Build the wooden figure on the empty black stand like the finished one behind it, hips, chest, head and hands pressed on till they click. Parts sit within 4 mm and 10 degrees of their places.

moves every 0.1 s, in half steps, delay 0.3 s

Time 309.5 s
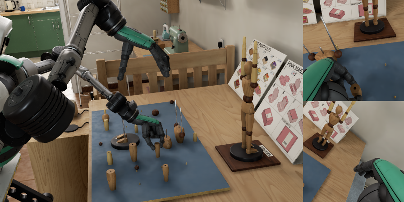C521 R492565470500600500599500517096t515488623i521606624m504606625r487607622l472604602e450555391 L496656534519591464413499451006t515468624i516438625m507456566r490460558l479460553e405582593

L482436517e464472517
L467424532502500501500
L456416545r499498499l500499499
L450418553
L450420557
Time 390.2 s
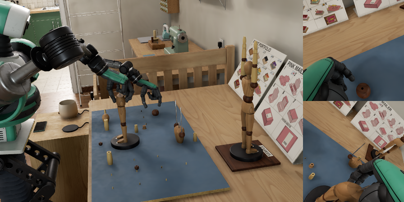C521 R463618568499600500599501515031t515522624i524568626m506569626r490543555l478542550e438547480 L492655637505594466401499484033t515486624i515421626m506456574r490460566l479461559e384592670

Rt500506499m500496498r500499502l501499502
Rt500505499i499495499
Rm500496498r500499502l500499502
Rt500502500i500498500m500498500r500500501l500500501 L502502496
Rt500501500i501500500m500500501r500501499l500500499 L507508490
Rt500499500i500501500m500501501 L512518486
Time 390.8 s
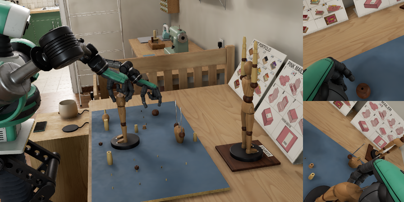C521 R463618568499600500599501515032t515522624i524568626m507569625r490542558l478541552e438546480 L492655637505594466401499484033t515486624i515421626m506456574r490460566l479461559e384592670

Rt500498500i500502500m500502500 L514532487
R498494499t500497500i499502500m500502500 L510536489t500499500i500501500
R499484497t500497500i500503500m500503500 L505530496t500494500i500505500r500500499
R501472494t500494500i500509499m500507499r500499502l501499502 L501516498t500497500i500502500r501500500
R500460491t500497500i500507499r500497504l501498505 Lt500495500i500505500
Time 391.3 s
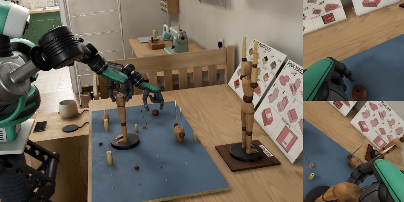C521 R462617567500600500599500515036t515520624i524570626m507571626r490543557l478541551e438546480 L494661635505594466401499484032t515486624i515421626m506456574r490460566l479461559e388595668

R501458489502500501500t500499500i500504499m500503499r500497504 L498502499t500496500i500506500
R505462491506500501500t500495500i500506500m500506500r500497504
R516476483512502502500t500493500i500507500m499507500r500498503l500500502 Lt500497500i500506500r499500500
R531486471520502501500r500500502l500500502 Lt500496500i500506500
R547502457528500503500r500500502 L500494500i500506500
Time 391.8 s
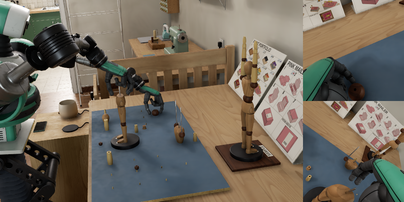C521 R463608566499600502599501514048t515515624i524578625m507578625r490540561l479539556e436544476 L495663634505594466401500484022t515479624i515428626m506456574r491460566l479461559e388596668

R562520447533500506500m500501500l500500502 L500482500t500499500i500502500
R573536443533500506500r500500502e481562411 L498464495t501495499i501506498m500500499r500500499l500500499
R576548445534500504500e480564426 L495446484t501490498i502511497m500500497r500500497l500500497
R576556450534500504500r500501501e481564438 L487430468t501487497i502513496
R574562453532502503500 L479420450m500500497r500500497
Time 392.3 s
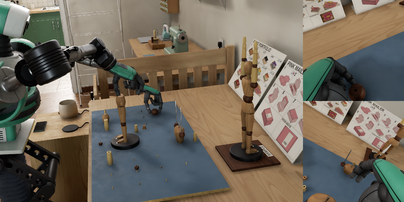C521 R475610556495597525599501514060t515509624i524584625m506585625r491539564l479539559e433555457 L494660634505594466401499484019t515478624i515432626m507456574r490460566l479461559e388595668

R575566456532502503500r499501501 L473414436t501486497m500500497r500500497l501499498
R574568462532502503500 L469414427500502500500i501512497m500500497l501499498e492470507
R578572469531500505500 L467416426m500500497r500500497l501499498
R578574476529500504500 L466418423m500500497r500500497l500500498
R581574484528500503500 L464422422
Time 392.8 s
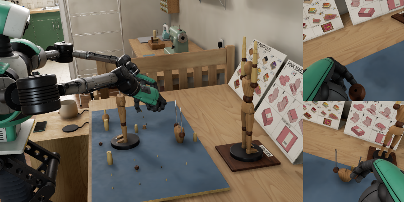C521 R494625546492586551599501514061t515509624i524584625m506585625r490540566l479539559e429570446 L489641622506594466401500484018t515477624i516433625m507456569r490460562l479460555e385589671

R581576493528500503500 L462422421m500500497r500499497l500500498
R579570501524500501500 L461424420499502502500
R571564508520498501500 L462424419m500500497l500499498
R554548513515498501500 L460426418e531468485
R535532514 L460428418500502500500m500499498r500499499
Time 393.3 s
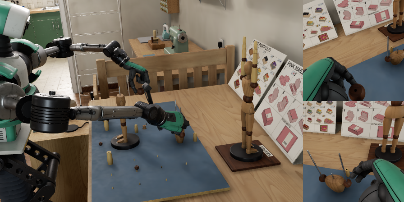C521 R514643543488571570599501515061t515509624i524584625m506585625r490540566l478539559e435586451 L479621602505594466401500484018t515477624i515433625m507456565r490459558l478459553e387583670

R519514512504500500500 L458430417
L457434414
L459444415t500487497r500499499
L462460417e546470465
R500500500 L472480433499498502500e537472468
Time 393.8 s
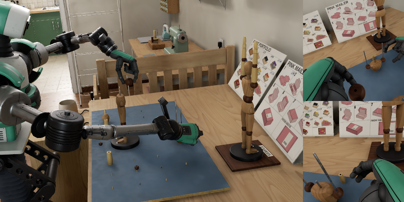C521 R523650545487565575599501516061t515509624i524584625m506585625r490540566l478539559e437598458 L469603582505594466401500485018t515477624i515433625m507455563r490458557l478459551e396576665

L481494454e526482476
L491502475500498500500
hold
hold
hold
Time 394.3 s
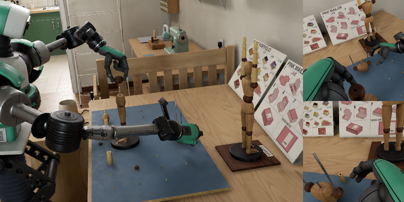C521 R523650545487565575599501516061t515509624i524584625m506585625r490540566l478539559e437598458 L463598567505594467401500484018t515477624i515433625m507455562r490458556l478459551e404570658

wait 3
Ri500501500
Rt500495501i499506501m500504500r500499505l501499501
Rt500488501i498514501m499511501r500501525l501498515
Rt500482499i497515500m498517500r497527550l499510538
Rt501484498i498514498m498518500r497553551l494541547
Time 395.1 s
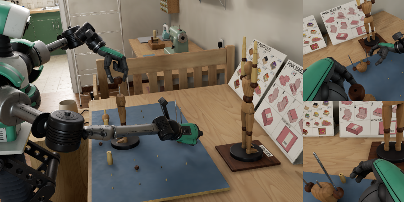C521 R523650546487565575599501516063t515508625i524586626m506585625r490540567l479539559e437598458 L463598567505594467401500484018t515477624i515433625m507455562r490458556l478459551e404570658

Ri499508498m499512499r497564530l490562530
Rr500545507l494553508
Rr501519498l499526496
Rr501507498l502510496
Rt500505501i500495501m500494500r500495499l501492503 L501502498499500502500
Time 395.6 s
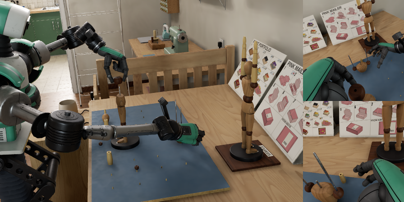C521 R523650546487565575599501516096t515488623i521605624m504606625r487600623l471593608e437598458 L463598567505594467401500484018t515477624i515433625m507455562r490458556l478459551e404570658

Rt500511501i500489501m500489500r500489500l500490504 L503508499500500504500
Rt500515501i500488501m500488500r500488500l500489504 L503514499500500504500
Rt500513500i500489500m500488500r500488500 L501516498
Rt499511500i500489500m500488500r500490500 L500518500
Rt500504500i500498500m500498500r500495500l499504499 L500520500
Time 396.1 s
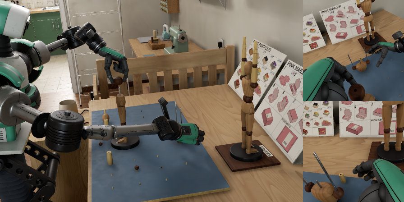C521 R523650546487565575599501516083t516498624i521595626m504597625r487595622l473587610e437598458 L463600567503594467401498484018t515477624i515433625m507455562r490458556l478459551e405571657

Rt500509500i500496500m500497500r500497500l499503499 L500526500
Rt500502500i500498500m500497500 L498536499
Rt500504500m500497500 L500538500
Rt500498500i500499500r500499500l499504499 L499530502
Ri500499500m500499500l499503499 L498518499t501493499i501506499
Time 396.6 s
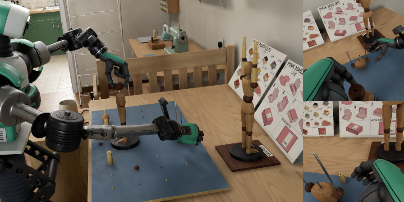C521 R523650546487565575599501516061t515511624i521586626m504588625r487586622l473585610e437598458 L463606567503594466401498484018t515477624i515433625m507455562r490458556l478459551e405574658

L498506499t501500500i500501500
Rl500499500 Lt500501500i500499500
Rl499503499 Lt500502500i500499500
Lt499502500i500498500
Rl499505498 Lt500503500i500497500
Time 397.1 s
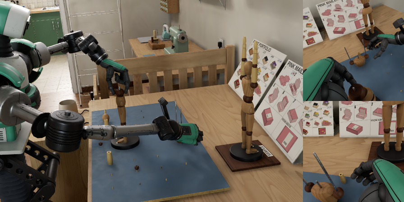C521 R523650546487565575599501516061t515509624i521584626m504585625r487585622l473583611e437598458 L463611567503594466401498484020t515479624i515432626m507455562r490458556l478459551e405576658

Lt500504500i500494500m500501504r500500503l500501501
L500500500t500502500m500502507r500501504l501502505
Lt500501500i500496500m500501508r500503504
Lm500501507r500500504l500501503
Lm500500505r500500504l500500502
Lr500500504l500500502
